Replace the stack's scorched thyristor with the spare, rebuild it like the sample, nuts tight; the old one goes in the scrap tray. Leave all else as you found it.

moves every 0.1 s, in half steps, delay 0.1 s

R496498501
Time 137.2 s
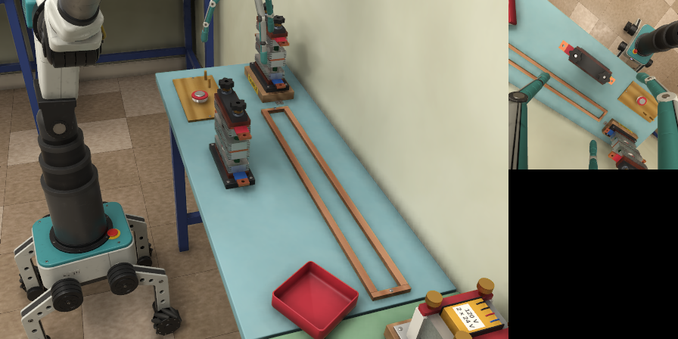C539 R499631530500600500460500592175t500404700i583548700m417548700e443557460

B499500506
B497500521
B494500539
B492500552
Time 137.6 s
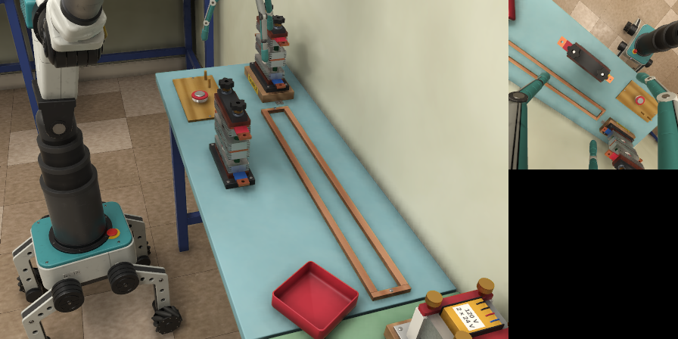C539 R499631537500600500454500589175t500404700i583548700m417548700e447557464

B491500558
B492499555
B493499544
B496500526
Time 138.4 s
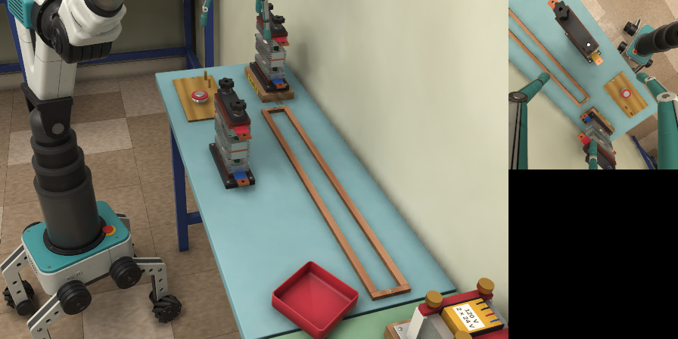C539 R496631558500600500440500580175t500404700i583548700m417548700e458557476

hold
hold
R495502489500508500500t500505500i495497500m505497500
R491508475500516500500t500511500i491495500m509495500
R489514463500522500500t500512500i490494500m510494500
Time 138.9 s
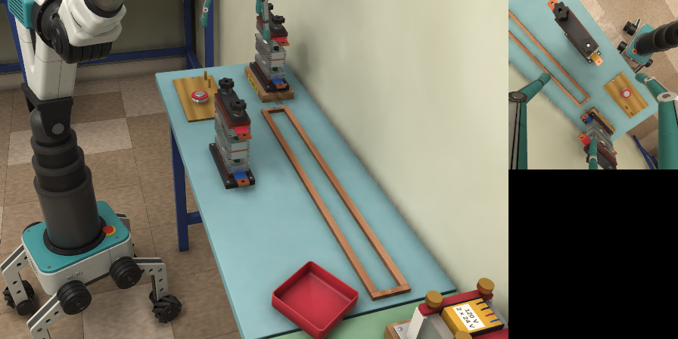C539 R496631556500600500443500582166t500410700i577545700m423545700e457558475

R487516457500526500500t500511500i491495500m509495500
R486516455500526500500t500511500i490495500m510495500
R486516455500528500500t500511500i491495500m509495500
R486516453500528500500t500511500i491494500m509494500
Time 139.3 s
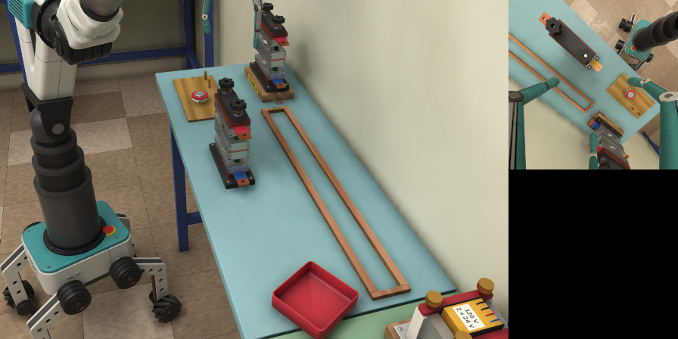C539 R494634549500600501455499589136t500426700i565538700m435538700e454560469

R488518453500528500500t500511500i491494500m509494500
R488520455498528500500t500511500i491494500m510494500
R487522457498528500500t500511500i490495500m510495500
R487522457498528500500t500511500i490495500m510495500
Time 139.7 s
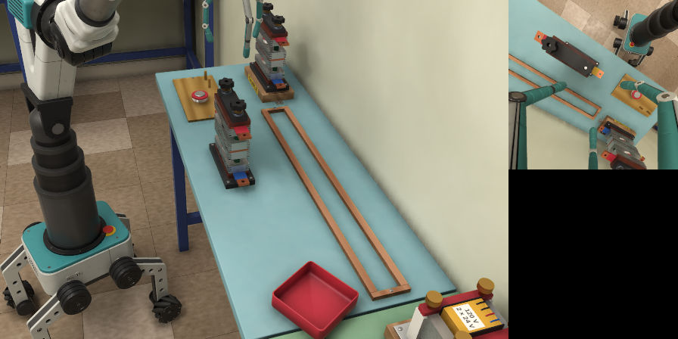C539 R493638541500600500470499595107t500441700i553530700m448530700e450563462

R487524459500526500500t500511500i490495500m510494500
R489526459500526500500t500512500i490494500m510494500
R489528461500528500500t500512500i490494500m510494500e485528464
R489530463498528498500t500512500i490494500m510494500e486526466
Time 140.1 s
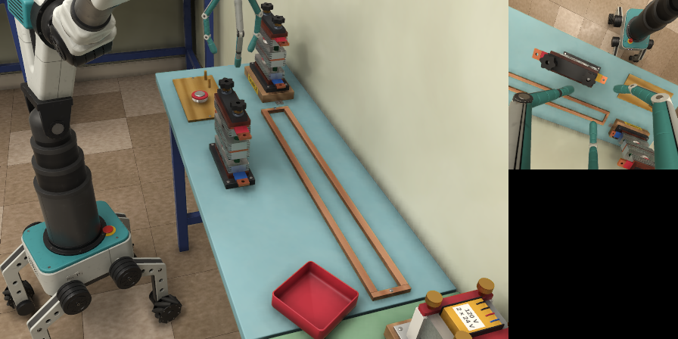C539 R492643534500600501485499599077t500457700i540523700m461523700e447566457

R488532465498528500500t500512500i490494500m511494500e484524470
R490530467498526500500t500505500i491495500m505497500
R490528471500522500500t500504500i495497500m505497500
R494518481500516500500t500505499i496498499m505497499
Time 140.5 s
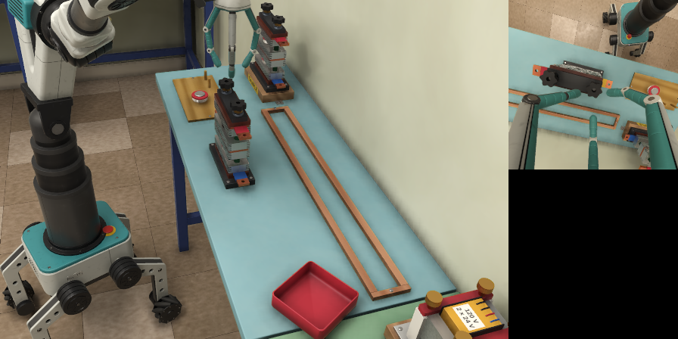C539 R490648529500600500500500600055t500467700i529517700m470517700e444569452

Rt500513497i488493496m514492496
Rt500499500i499500500m501500500
Rt500495501
Ri506503502
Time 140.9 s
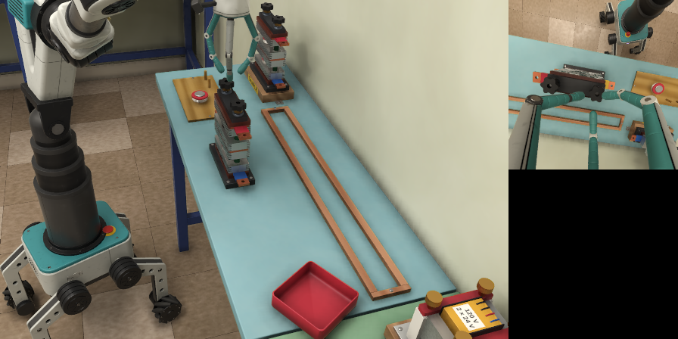C539 R490649528500600500504500600046t500470699i525515699m475515699e443570452

hold
Rm499500500
hold
R496496502
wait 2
R496496501
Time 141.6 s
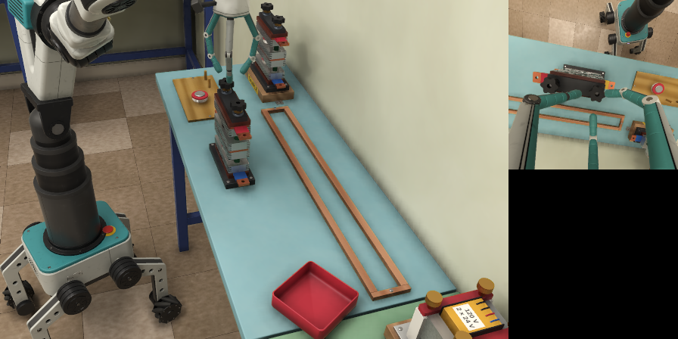C539 R490649528500600500504500600050t500469699i527516700m473516700e443569452

hold
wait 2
R490506503500528498500t500503499i496498499m504498499
R485514506500554498500t500511498i487492497m513492497
R483524508500566500500t500503499i496498499m504498499
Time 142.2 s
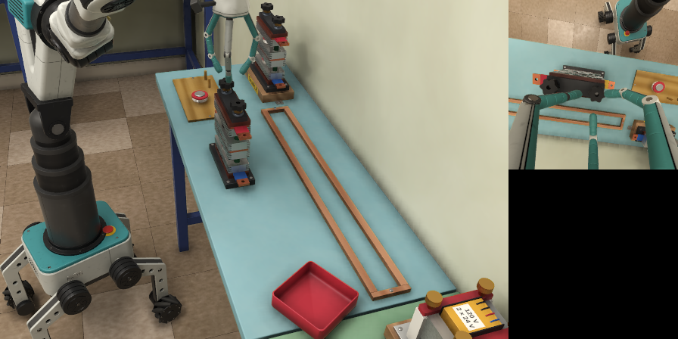C539 R489650528500600500515500599039t500473698i522513698m478513698e442567453

R483528508500560500500t500497501i503502501m497502501
R489532505500540500500i507504502
R494530503t500501501i499499501m501499501
R496520501t500509500
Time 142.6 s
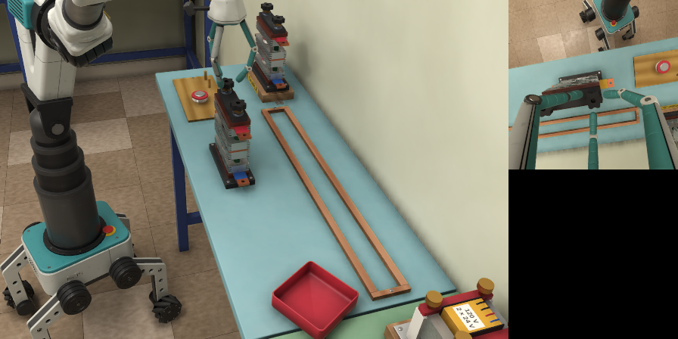C539 R487655529500600500541500591043t500471699i524514699m476514699e440563456

Rt500510500i496498500m504498500
Rt500505500i496498500m504498500
Rt500499500i496498500m504498500
Rt500505499i495497499m504497499
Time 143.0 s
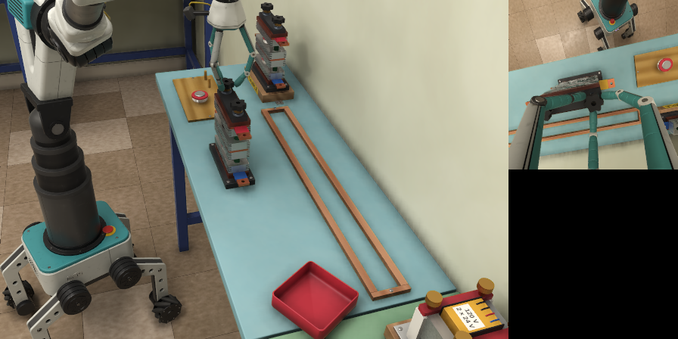C539 R487657529500600500542500591031t500479699i519511699m480511699e440563455

Rt500515495i484491494m516491494
Rt500524492i473485489m526485489
Rt500526491i470482487m530483487
Rt500525491
R496498502500498500500
R498498502500494500500i471482487
R498498502500488500500
R498498502500482500500
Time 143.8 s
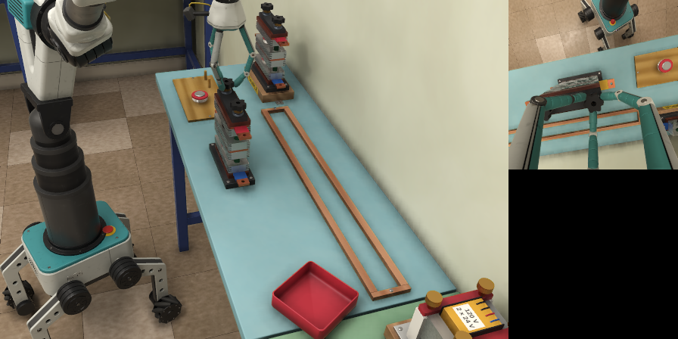C539 R487657529500600500539500592030t500480699i518511699m481511699e440564455

R498498502500478500500
R498498502500474500500
R498498502500472500500i473480487m531484487
R498498502500470500500e516528482
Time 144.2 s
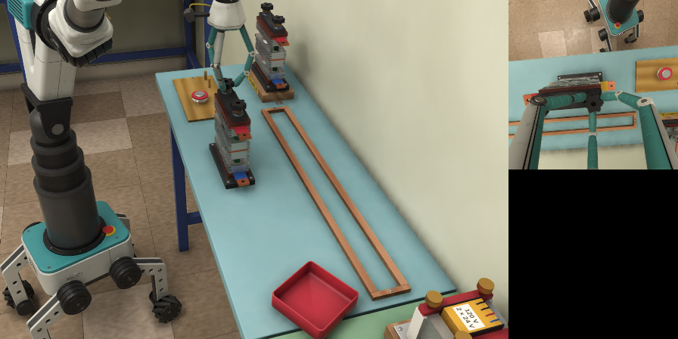C539 R487657529500600500527500596030t500480699i518512699m480510699e442566454

R498498502500468498500
R498496502500466498500
R498498502500464500500
R498498502500460500500
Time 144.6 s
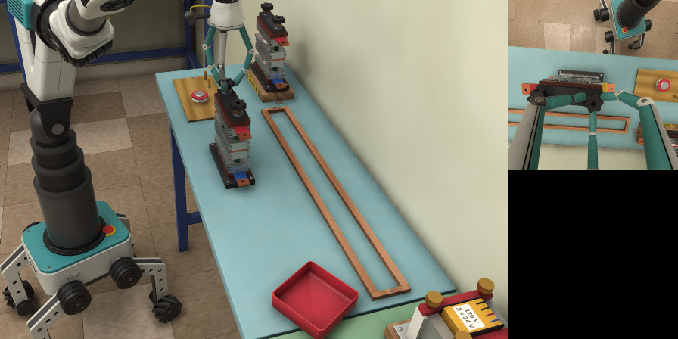C539 R487657529500600500509500600029t500480699i518511699m480510699e444569452

R498498502500458500500i473480488m531485487
R496498502500454500500
R496498502500456500500
R496498502500466500500
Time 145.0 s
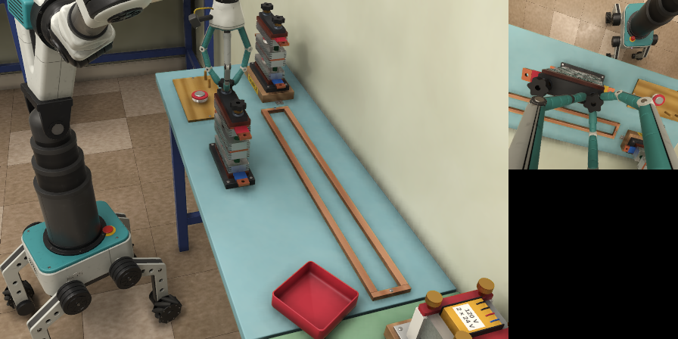C539 R487657529500600500485500599029t500480699i518511699m481510699e446573450

hold
hold
Ri473479488m531485487
hold
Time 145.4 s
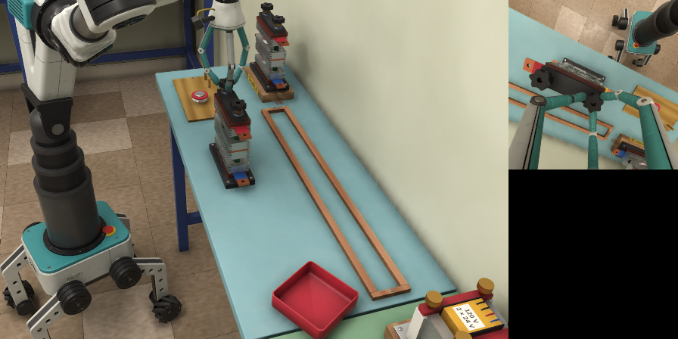C539 R487657528500600500477500597029t500480699i518511699m481510699e447575450

hold
R496498502500450500500
R496498502500402500500
R496498502500364500500
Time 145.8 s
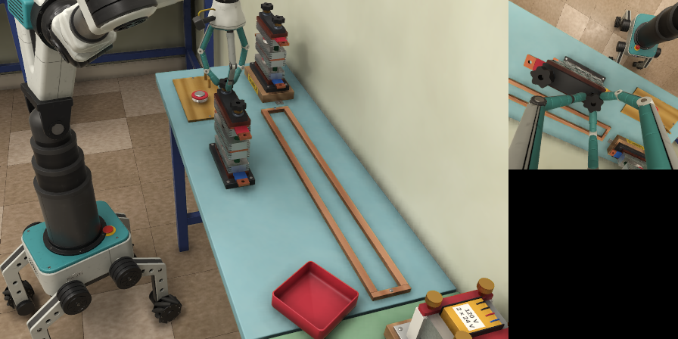C539 R487657529500600500458500591029t500479699i519510699m481511699e449578448

R496498502500350500500
R496496502500346500500e552596481
R496498502500344500500
R496498502500344500500
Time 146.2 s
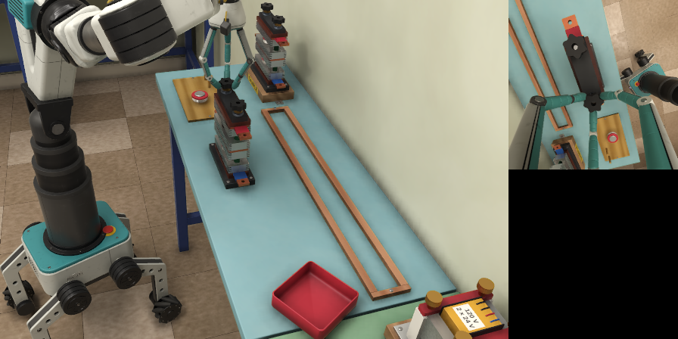C539 R488657529500600500405500530029t500479699i519510699m482511699e457591445

R496498501500344500500e535574493
R494496501500344500500e522548497
R496496501500344500500e510526497
R496498501500346498500e506520497
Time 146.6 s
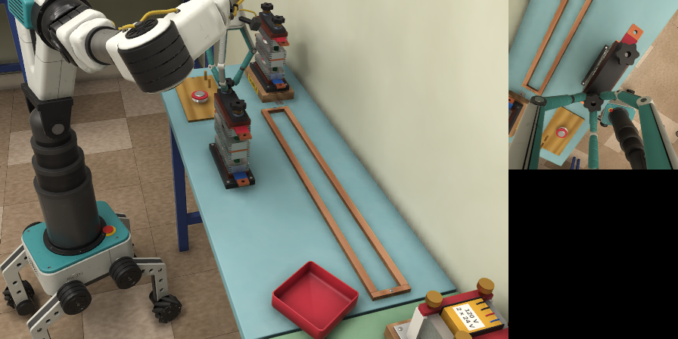C539 R488657529500600500416500446030t500479699i519510699m482511699e461599445

R496498501500346498500t500524492i472481487m529483487e500508498
R496498501500346498500e501514496
R496496501500344500500e500508498
R496496501500344500500e502512498
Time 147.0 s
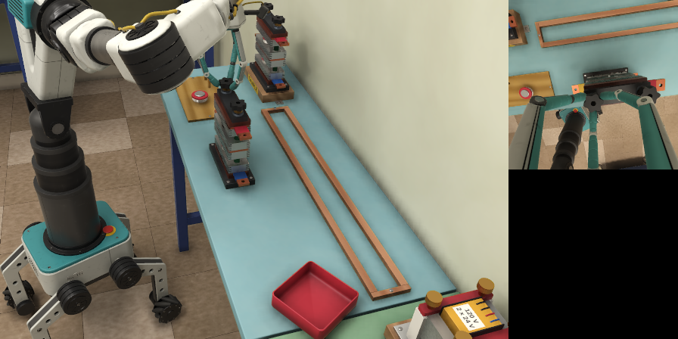C539 R487657529500600500486500401029t500479699i519510699m482511699e461600445

R496496501500344500500e504514499
R496496501500346500500e502510498
R498498500500346500500e504514498
R498496500500346500500e500504500
